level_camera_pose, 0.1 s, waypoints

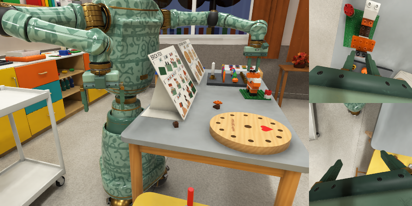R -176 259 659, 0 100 1, 99 0 12, 110. L 542 234 1139, 0 100 0, -98 0 18, 31. Base. Camera 1110, -1 35 94, 100 1 0
R456565415500600501599500512110 L636558535500600500402500518031 B500500500

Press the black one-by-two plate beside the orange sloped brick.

L636561535500600500402500518021 B500499500
